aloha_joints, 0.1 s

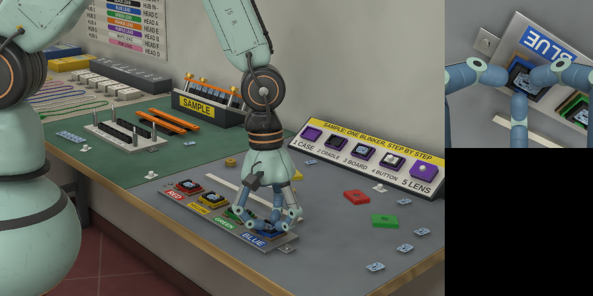R joints 42 30 119 0 19 -132, 289 -323 823, 0 -13 -99, 0 99 -13, 23, tips 0 -20 132, 17 10 132, -17 10 132. Torso joints 253. Base. Camera -369 -965 1327, 60 71 -36, 76 -65 0
[0.734, 0.532, 2.075, 0.005, 0.331, -2.297, 0.16, 0.000, -0.020, 0.132, 0.017, 0.010, 0.132, -0.017, 0.010, 0.132, 0.253, 0.000, 0.000, 0.000]

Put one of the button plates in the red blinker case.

[0.728, 0.493, 2.074, 0.006, 0.373, -2.262, 0.16, 0.000, -0.019, 0.132, 0.017, 0.010, 0.132, -0.017, 0.010, 0.132, 0.253, 0.000, 0.000, 0.000]
